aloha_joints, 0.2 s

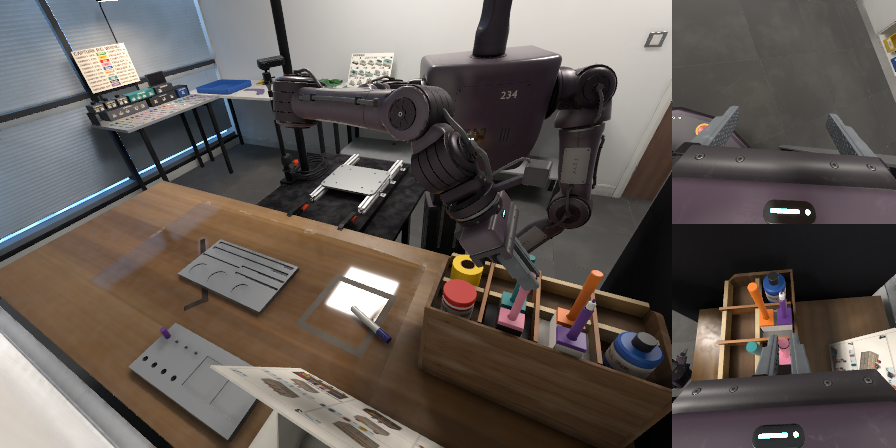R joints 111 45 -100 97 -51 22 -92, 575 -57 1226, 27 60 -76, 92 -40 1, 13. L joints 19 8 -124 50 -68 -44 125, 17 271 614, -20 66 -72, 71 60 36, 110. Torso joints 834. Base. Camera 906 -270 1576, -79 -13 -60, -9 99 -10
[0.328, 0.142, -2.161, 0.871, -1.183, -0.765, 2.174, 1.00, 1.944, 0.778, -1.742, 1.694, -0.887, 0.379, -1.600, 0.12, 0.834, 0.000, 0.000, 0.000]

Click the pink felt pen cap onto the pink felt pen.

[0.331, 0.144, -2.159, 0.875, -1.187, -0.765, 2.175, 1.00, 1.927, 0.771, -1.754, 1.688, -0.884, 0.372, -1.608, 0.00, 0.834, 0.000, 0.000, 0.000]
